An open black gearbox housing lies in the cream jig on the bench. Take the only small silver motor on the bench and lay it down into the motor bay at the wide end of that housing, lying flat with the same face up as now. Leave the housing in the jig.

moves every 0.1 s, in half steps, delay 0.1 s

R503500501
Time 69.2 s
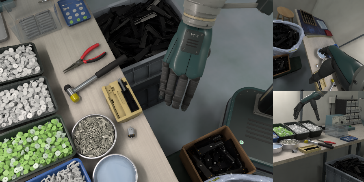C563 R520624314499600500465500406096t515488623i521606624m504606625r487607622l472604602e556519389

Rm500498500
R503500501i498500500m500481499r500489501l500498501
Ri496500500m500456485r500458494l502476507
Ri495500500m502444462r502436467l506446496
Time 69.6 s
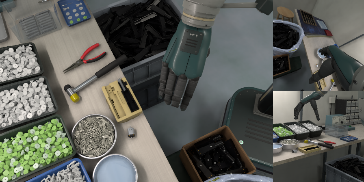C563 R520624314499600500465500406096t515488623i520606624m504595625r487600622l472603603e556519390

R504502500m502458456r503448447l507438468
Ri498500500m502481468r502475456l504461454
R503500501l502488462
Rm500499493
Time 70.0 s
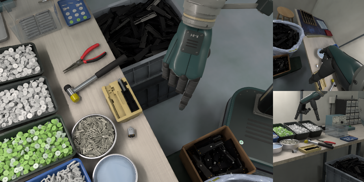C563 R520624313499600500465500406071t515488623i516604624m506544580r490539572l478538570e556519389

Ri499499500m500500495r500501495l501500494
R498506501498504501500t500506501i499494501l500500498
R491514500498510501500t500511501i500489501l500500499
R482526495496518500500t500512501i500486498
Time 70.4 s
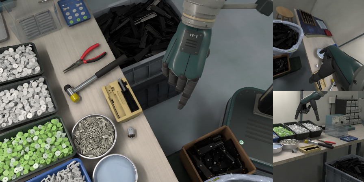C563 R519624313499600499463499407066t515491624i515601625m506544574r490540567l479539560e556519389

R474536492495524498500t500511499i500487493
R466544493493530499500t500511494i500487486e452512447
R462550493492534502500t500513486i501488485e446524450
R459552492493536503500t500511484i501489490e445536457
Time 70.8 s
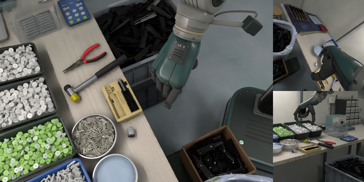C563 R513632312500600495447496415041t515507621i515582615m506544574r490540567l479539560e549518380

R458554490493536503500t501509488i502490496
R458552490492538502500t501510494i501492499
R458552490491538504500t501510498
R460552490491536504500t500503499i501495499r500500499l500500499
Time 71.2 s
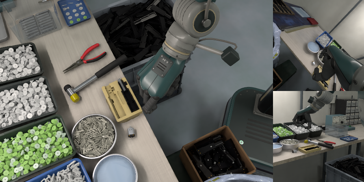C563 R504643309497599490427491432022t516520607i517570608m506544574r490540567l479539560e539525371

R460552490491536504500t500508497i502489495m500500497r500500497l500500498
R460552490494538505500t500499500i500499500m501500500r500500499l501500500
R461552491494538505500t500502500i499503501m500500501r500500501
R461552491494536505500t501499501l500500501e460576485
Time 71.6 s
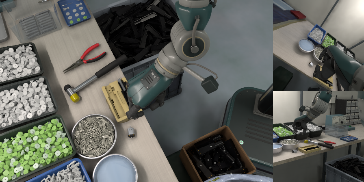C563 R495653307491599486412486454013t517526606i518564606m506543573r490540565l479539559e530536366

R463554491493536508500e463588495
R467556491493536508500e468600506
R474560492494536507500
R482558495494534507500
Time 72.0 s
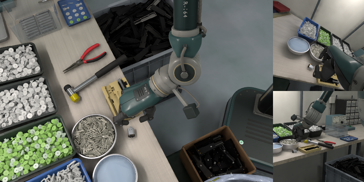C563 R486665305483597484404480478015t517525606i517568608m506544574r490540566l478539559e523552365

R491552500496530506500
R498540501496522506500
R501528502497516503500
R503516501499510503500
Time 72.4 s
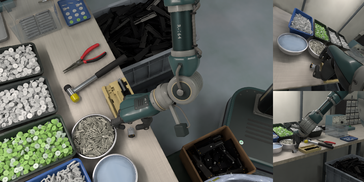C563 R484674304477596486403477498015t517525606i517568608m506544574r490540566l478539559e521576373

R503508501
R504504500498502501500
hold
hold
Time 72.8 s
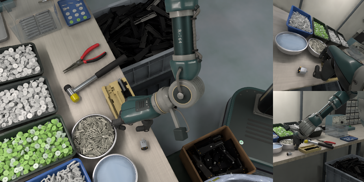C563 R484676304476596486403476502015t517525606i517568608m506544574r490540566l478539559e523583375

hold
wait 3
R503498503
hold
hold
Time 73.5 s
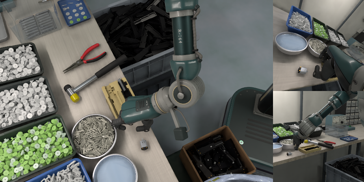C563 R484676304476596486403476502015t517525606i517568608m506544574r490540566l478539559e523583375

R505500502
R509500496505494496500
R513500490507490490500
R518500481510486484500
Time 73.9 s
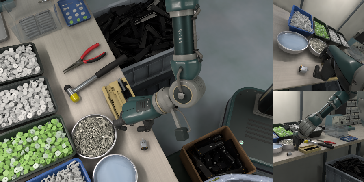C563 R485676304478597487402478499015t517525606i517568608m506544574r490540566l478539559e523583375

R522500477513482481500
R524500471517480479500
R524502471515480480500
R525510473512484483500
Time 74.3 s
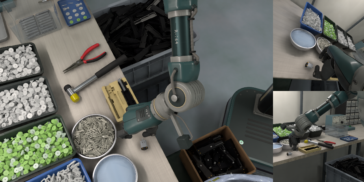C563 R490677299493600495401492486015t517525606i517568608m506544574r490540566l478539559e523584375

R523518478508490490500
R518524487
R509524496502498499500
R503520501
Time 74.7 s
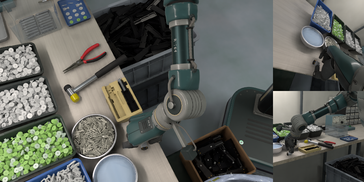C563 R493681295500600500402500479015t517525606i517568608m506544574r490540566l478539559e524594375

R503516501
R503510501
R502508504
hold
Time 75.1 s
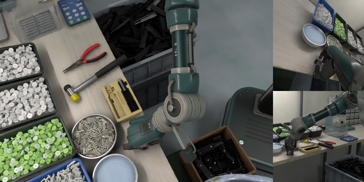C563 R493683295500600500402500479015t517525606i517568608m506544574r490540566l478539559e525598375

hold
R503500501
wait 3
Rt500505500i500495500
hold
Ri501495500
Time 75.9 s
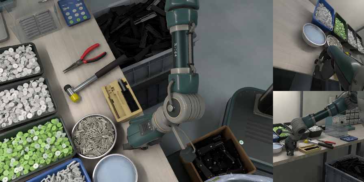C563 R493684295500600500402500479014t517526606i517568608m506544574r490540566l478539559e525598375

Rt500502500i501495500
Ri501495500
Rt500501500i500495500
Rt500499500i500499500
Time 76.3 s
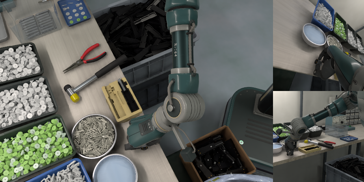C563 R493684295500600500402500479007t517531606i518561608m506544574r490540566l478539559e525598375

Rt500501499i500498499m500500499r500500499l501500499
Rt501503498i501497498m500500497r500500497l501500497
hold
R503496501t500504499i500495498m500500497r500500497
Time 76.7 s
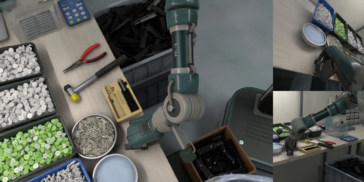C563 R493684295500600500402500479007t518530606i518561608m506544573r490540565l479539558e525598375

R503490501i500494498m500500497r500500497l501501498
R503482501m500500497l501501498
R502474504i501495497m500500497r500500497l500501498
R502474504
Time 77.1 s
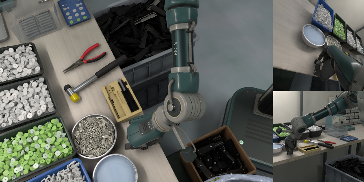C563 R493682295500600500402500479006t518531607i518561609m506544569r490540562l479540555e525597375

R503476501m500500497r500501497l500500498
R503486503
R503492503
Rt500504497i501495498m500501498r500501499l500501499
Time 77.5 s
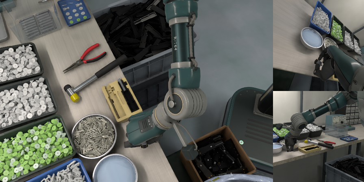C563 R493677295500600500402500479006t518531607i518561608m506544566r490541559l479540553e524592375

hold
hold
R497490517500498500500
R493480532499492498500
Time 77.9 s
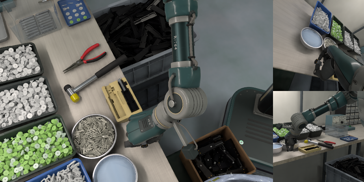C563 R493677295500600500402500479007t518531607i518561609m506545564r490541558l478541552e524591375

R489472547499486498500
R486472561498484496500e495352460
R479476580500482496500e509374472
R475482595499480494500
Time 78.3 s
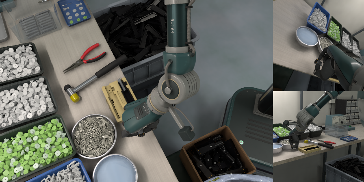C563 R491673303501600500404501471006t518531607i518561609m506545564r490541558l478541552e521565369

R479494593499480494500
R483506578500484496500
R491518552501488497500
R496522530501492497500
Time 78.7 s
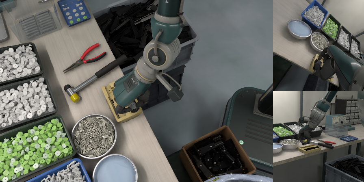C563 R486671320504600500409504459006t518531607i518561609m506545564r490541558l478541552e525551371

R500518513502494499500t499503498r499501499
R501512506
R503506503
hold
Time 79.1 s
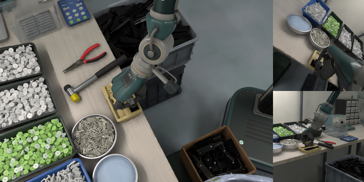C563 R485674324506600501411505454007t518531607i518561609m506545564r490542557l478541552e525554373

hold
R503502503
hold
hold
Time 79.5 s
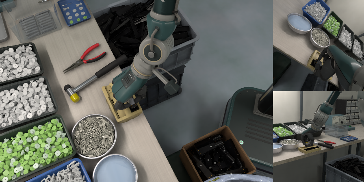C563 R485675324505600501411505454006t518531607i518561609m506545564r489542557l478541552e525554373

hold
R503500503498500501500
R503506503497500503500
R504510505496500506500
R504512505496502506500
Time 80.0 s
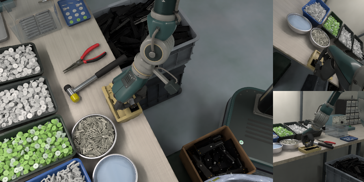C563 R485676324504600500411503454006t518531607i518561609m506545564r489542557l478541552e525555374

R503512503496502506500
R505512502
R503512503499500503500
R501512502
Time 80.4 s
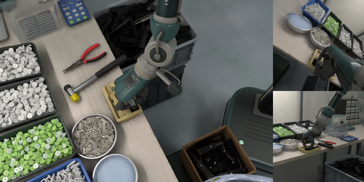C563 R485678324501600498411500455006t518531607i518561609m506545564r489542557l478541552e524559375

R503512501
R503510501
R503506503
hold
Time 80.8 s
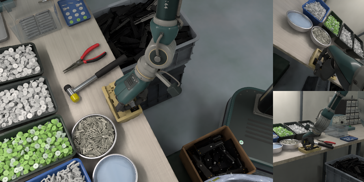C563 R485680324500600498411499455007t518531607i518561608m506545564r489542557l478541552e524561376

R503500501
R503500501
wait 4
Rt499502499i500497499
Rt500501500i500499500
Rt500499500i500501500
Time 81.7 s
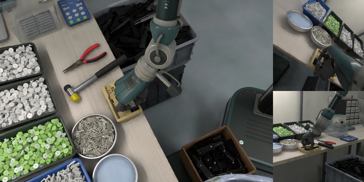C563 R485680324501600498411499455007t517531607i518561609m506545564r489542557l478541552e524561376

Rt500498500i500502500
Rt500497500i500503500
Rt500497500i500504500
Rt500497500i499505500
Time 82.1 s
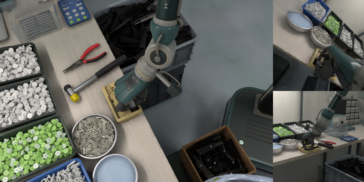C563 R485680324501600498411499455009t517529607i518562608m506545564r489542557l478541552e524561376

Ri499505500m500500501r500500501l500500501
Rt500500499i499502500m500499505r500499504l500499504
Ri500500499m500500506l500499503
R503496503m500500506l500500503
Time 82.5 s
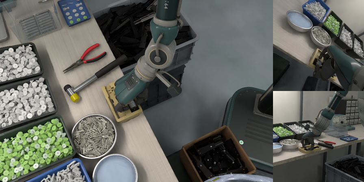C563 R485680324501600498411499455014t517526607i517568609m506544565r490542559l478541553e524561376

R503488503m500500505r500500502l500500502
R503474503m500499504r500500502
R505454502l501500502
R511434506r500500502
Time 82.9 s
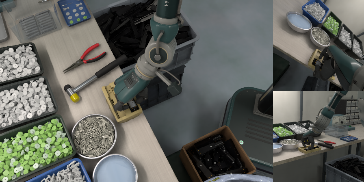C563 R485678324500600498411499455013t517527606i517567608m506544573r490541562l478540557e524559376

R526414514r500500502
R539410522l500499501
R544424524r500500501
R540448519r500499501
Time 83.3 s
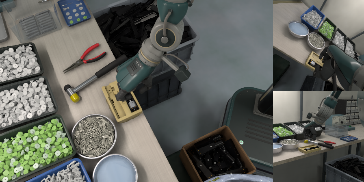C563 R490662326500600498411499455013t517527606i517567608m506543574r490541564l478540558e530543377

R526472514l501500501
R515486509r500499501l501500501
hold
hold
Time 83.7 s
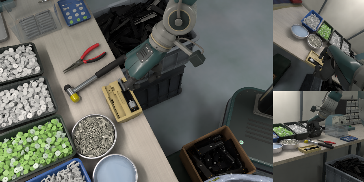C563 R495654329500600498411499455013t517527606i517567608m506543574r490540565l479539559e536535379

hold
hold
hold
hold
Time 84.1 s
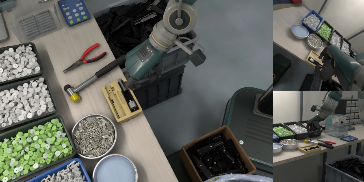C563 R495654329500600498411499455013t517527606i517567608m506543574r490540566l479539560e536535379

hold
hold
hold
hold
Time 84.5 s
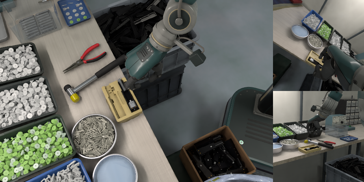C563 R495654329500600498411499455013t517527606i517567608m506543574r490540566l479539560e536535379

done
